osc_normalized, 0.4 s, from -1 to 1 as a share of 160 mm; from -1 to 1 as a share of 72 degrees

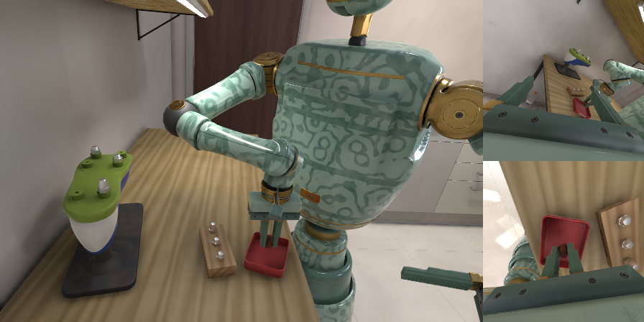R 323 -1 58, 2 2 -100, 75 -66 0, 17. L 457 303 201, 39 -91 -15, -81 -42 40, 110. Base. Camera 780 279 497, -70 -59 -41, -67 74 8

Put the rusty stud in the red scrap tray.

[-0.013, 0.007, -0.061, -0.004, 0.005, -0.005, 1.00, 0.000, 0.000, 0.000, 0.000, 0.000, 0.000, -1.00, 0.000, 0.000, 0.000]
